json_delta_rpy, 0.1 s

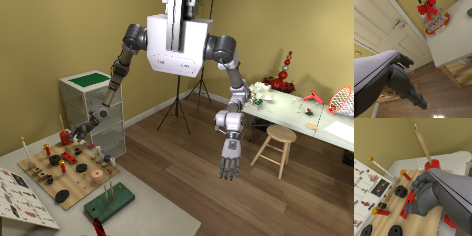R 261 -514 104, 88 13 -46, 0 -96 -27, 39, tips 15 20 124, 23 74 126, 5 74 125, -11 40 66, -27 38 60. L 306 344 225, 10 12 -99, -99 6 -9, 96, tips 15 12 123, 26 -105 124, 5 -106 125, -16 -106 122, -40 -102 103. Base. Camera 1061 291 898, -83 -21 -51, -29 95 7

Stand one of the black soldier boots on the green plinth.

{"right": {"position": {"x": -8.5, "y": -1.8, "z": -8.3}, "rotation": {"roll": -4.3, "pitch": 3.6, "yaw": 3.6}, "grip": 0.41}}
